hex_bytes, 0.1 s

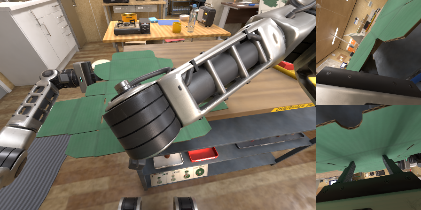R -45 241 230, -14 67 73, -98 0 -19, 80. L -180 265 421, 98 3 18, 3 95 -32, 0. Base. Head 0 46. Camera 1100, 0 72 70, 100 0 0

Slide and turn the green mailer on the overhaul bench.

8097FC7FA80080080045D87E7227F981081A890FFB800800800800800
